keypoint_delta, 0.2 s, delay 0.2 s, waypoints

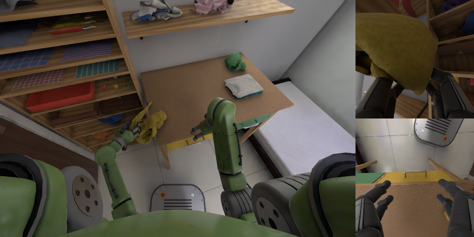R 139 608 292, -4 99 14, -96 0 -29, 100, tips 18 -58 147, 18 58 147, -18 57 147, -18 -58 147. L -254 671 378, 24 45 86, -96 -1 27, 2, tips 19 10 146, 18 -8 145, -18 -8 147, -18 10 148. Base. Head 0 57. Camera 1523, 0 85 53, 100 0 0

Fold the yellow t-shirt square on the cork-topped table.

R499499497505499502496499499t500501500i500500500m500500500r500500500 L487498479505497500497497503t500477487i500534479m500534476r500463474 B500500500
